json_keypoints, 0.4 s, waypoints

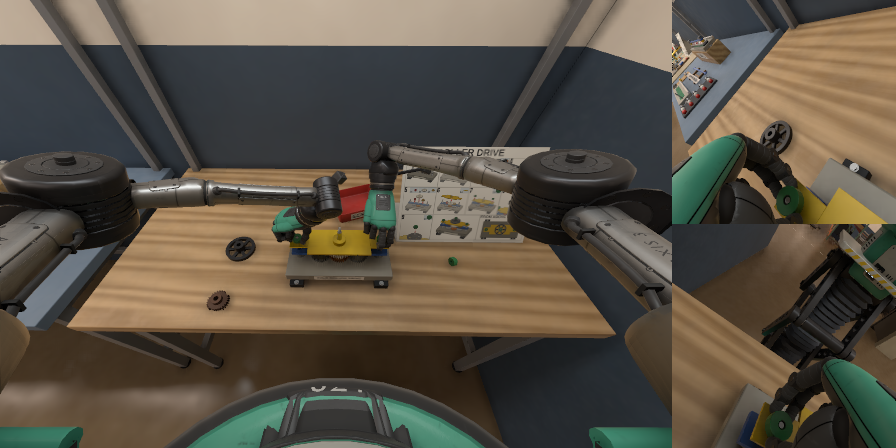R 463 -124 126, 0 -1 -100, -100 7 0, 19, tips 14 29 124, 25 62 125, 6 63 125, -10 40 61, -21 40 55. L 464 107 126, 0 1 -100, -41 -91 0, 19, tips 14 -29 124, 24 -64 125, 6 -63 125, -10 -40 62, -21 -40 57. Base. Head 0 47. Camera 91 0 605, 66 0 -75, 0 -100 0
{"right": {"points": [463.2, -122.6, 245.7, 482.1, -125.1, 125.7, 443.7, -122.5, 125.8], "thumb": [14.5, 28.9, 123.8], "index": [25.0, 62.1, 125.0], "middle": [6.2, 62.8, 124.6], "ring": [-9.6, 40.1, 61.1], "little": [-20.8, 39.9, 55.3]}, "left": {"points": [464.9, 106.0, 245.6, 456.2, 88.7, 125.5, 472.5, 124.6, 125.7], "thumb": [14.2, -28.7, 124.0], "index": [24.0, -63.8, 125.4], "middle": [6.1, -62.5, 124.5], "ring": [-9.7, -40.0, 62.3], "little": [-20.9, -39.6, 56.5]}, "base": [0.0, 0.0, 0.000], "head": [0.001, 0.821]}

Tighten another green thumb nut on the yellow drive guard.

{"right": {"points": [462.5, -122.8, 245.1, 469.4, -132.0, 125.1, 454.2, -114.1, 125.2], "thumb": [19.2, 62.4, 109.4], "index": [21.6, 46.2, 119.2], "middle": [5.9, 47.6, 118.1], "ring": [-9.6, 41.0, 57.4], "little": [-20.7, 39.6, 52.7]}, "left": {"points": [464.8, 105.6, 245.3, 453.5, 102.5, 125.3, 476.3, 110.8, 125.4], "thumb": [18.2, -58.1, 113.1], "index": [21.1, -47.0, 119.5], "middle": [5.2, -50.4, 119.5], "ring": [-9.7, -40.0, 58.3], "little": [-20.8, -40.0, 53.7]}, "base": [0.0, 0.1, 0.000], "head": [0.001, 0.819]}
